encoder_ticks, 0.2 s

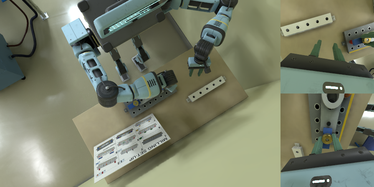R joints 134 6 -107 92 -72 75 152, 456 33 80, 0 0 -100, -94 -33 0, 31. L joints 112 57 -74 122 -99 83 36, 492 212 132, 35 -20 -92, -49 -87 0, 39. Torso joints 413. Base. Camera 558 -179 1199, -12 6 -99, 52 86 -2
3577,2116,825,3098,1234,2896,3773,31,3319,2693,1208,3439,919,2987,2458,39,413,0,0,2048

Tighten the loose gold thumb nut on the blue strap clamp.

3578,2116,825,3102,1234,2896,3778,43,3319,2693,1208,3440,919,2987,2459,39,413,0,0,2048
